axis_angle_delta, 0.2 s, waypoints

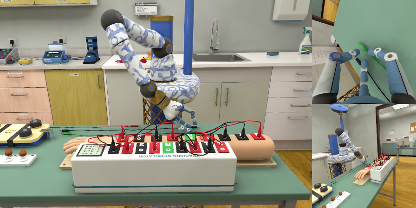R 376 117 836, 1 73 -69, 0 -69 -73, 24, tips 0 -20 147, 17 10 147, -17 10 147. Base. Camera 1356 -24 1297, -94 -1 -34, -1 100 -2

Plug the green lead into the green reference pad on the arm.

position: 0.2 1.1 -0.4; rotation: 0.07 0.06 1.00 0.3; gripper: 2.4; thumb: 0.0 0.0 0.0; index: 0.0 0.1 0.0; middle: 0.0 -0.1 0.0
base: 0.0 0.0 0.0
